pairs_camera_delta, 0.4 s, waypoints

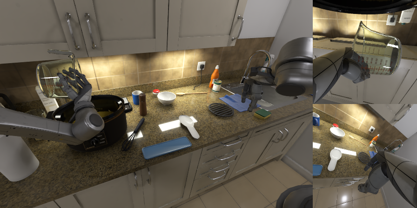R 365 -1 542, 0 85 52, 20 -51 84, 31, tips 13 18 134, 16 84 135, 6 47 80, -11 43 71. L -358 -109 517, -62 -75 -23, -10 37 -93, 2, tips 17 -40 134, 24 -53 131, 9 -64 138, -10 -75 132. Base. Camera 1497, 0 -85 -53

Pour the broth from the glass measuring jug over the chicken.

R: position x=+0 y=+0 z=-1 rotation rx=+0.1 ry=+0.0 rz=+0.0 thumb thumb_x=+0 thumb_y=+1 thumb_z=-1 middle middle_x=+0 middle_y=+0 middle_z=+0 ring ring_x=+0 ring_y=+0 ring_z=+0 | L: position x=+3 y=-4 z=-2 rotation rx=+0.6 ry=-1.5 rz=+2.0 grip=-2 thumb thumb_x=-2 thumb_y=-39 thumb_z=-20 index index_x=-2 index_y=+9 index_z=-5 middle middle_x=-5 middle_y=+27 middle_z=-16 ring ring_x=+0 ring_y=+4 ring_z=-1 | base forward=+0 left=+0 turn_left=+0.0
